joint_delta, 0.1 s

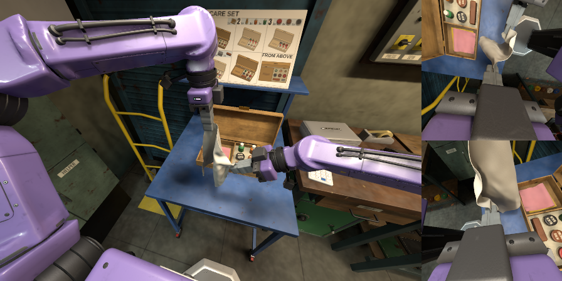R joints 137 41 49 122 -5 -32 -53, 409 18 1031, 1 80 -60, 100 -3 -3, 2. L joints 154 30 52 95 -1 -105 -9, 444 118 1158, 0 -10 -99, -100 -3 0, 2. Torso joints 692. Base. Camera 129 22 1412, 70 20 -69, 27 -96 0

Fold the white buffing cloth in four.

R576449476486507450571499 L513537493548479506511499 B500500500
